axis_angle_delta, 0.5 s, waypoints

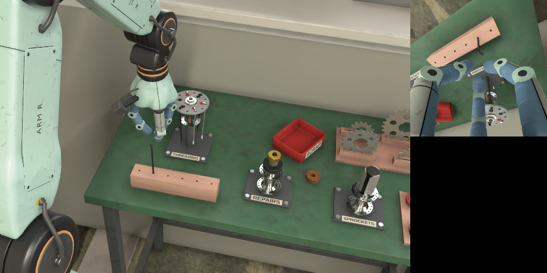R 328 -210 159, 1 -1 -100, 99 16 1, 17, tips 0 -17 146, 14 8 147, -14 8 146. Camera -463 -165 872, 72 -14 -68, -15 -99 4

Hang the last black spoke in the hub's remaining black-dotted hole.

position: -0.7 1.0 -1.7; rotation: 0.75 0.56 0.36 0.4; gripper: 1.7; thumb: 0.0 0.0 0.0; index: 0.0 0.0 0.0; middle: 0.0 0.0 0.0
